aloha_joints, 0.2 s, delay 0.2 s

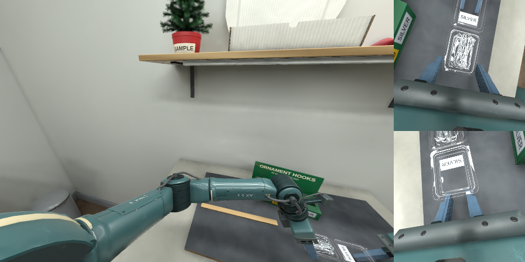R joints 59 51 -69 56 -60 85 -105, 496 -320 31, -13 68 -72, 98 18 -1, 28. L joints 64 1 -75 75 -113 67 -11, 470 -163 76, 8 -49 -87, -99 -17 0, 67. Torso joints 436. Base. Camera 112 40 548, 82 40 -41, 44 -90 0
[1.125, 0.010, -1.306, 1.313, -1.967, 1.174, -0.200, 0.61, 1.022, 0.888, -1.199, 0.975, -1.053, 1.490, -1.828, 0.26, 0.436, 0.000, 0.000, 0.000]

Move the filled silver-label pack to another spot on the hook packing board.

[1.085, 0.005, -1.331, 1.275, -1.986, 1.126, -0.228, 0.59, 1.042, 0.926, -1.189, 1.087, -1.051, 1.479, -1.740, 0.26, 0.436, 0.000, 0.000, 0.000]
